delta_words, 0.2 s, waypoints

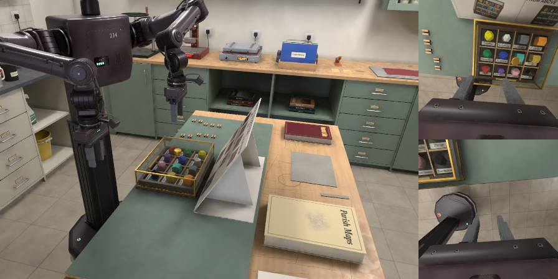R -351 513 857, 0 100 0, -23 0 -97, 36. L -113 458 1105, 0 100 0, -23 0 -97, 60. Base. Camera 673, 1 45 89, 100 -2 0

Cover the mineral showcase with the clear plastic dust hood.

done
